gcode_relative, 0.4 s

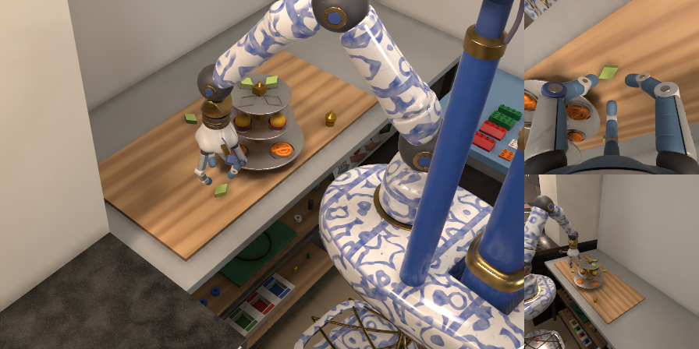R 434 217 80, -1 0 -100, 79 62 -1, 46, tips 0 -30 147, 27 15 147, -27 16 147. Base. Camera -419 944 1188, 50 -51 -71, -69 -72 4

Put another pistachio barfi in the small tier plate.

G91 G1 X-4.6 Y1.4 Z-9.2 A0.3 B0.2 C-0.4 S46.2
